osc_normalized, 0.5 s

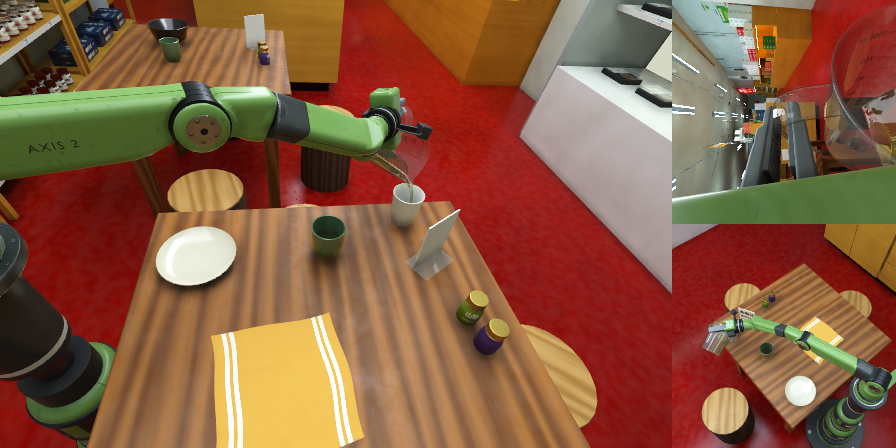R 691 377 254, 56 82 -13, 18 -27 -95, 9. Camera 409 -307 593, 16 68 -71, 99 -15 8

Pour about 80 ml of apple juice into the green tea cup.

[0.011, -0.030, 0.024, 0.041, 0.025, 0.000, 0.99]
